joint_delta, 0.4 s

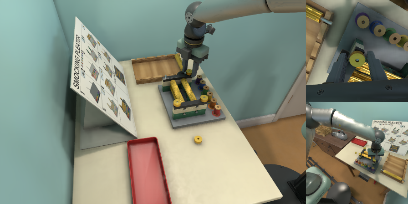R joints 9 43 -46 90 34 61 85, 476 -359 99, 0 0 -100, -52 85 0, 35. Torso joints 458. Camera 761 275 612, -15 -69 -71, -98 22 -1

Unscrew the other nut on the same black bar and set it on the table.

R508496513500491495429465
